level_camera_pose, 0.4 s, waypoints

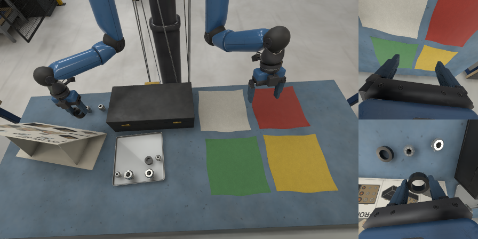R -527 682 408, 2 99 -12, 100 -1 8, 52. L 323 560 388, 14 94 -31, 99 -11 10, 94. Base. Camera 788, -3 89 46, 100 4 0
R368671352502599488600499508052 L581640347514594469599489510094 B500500500

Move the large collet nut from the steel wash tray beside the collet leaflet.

R365687353501599489600500508042
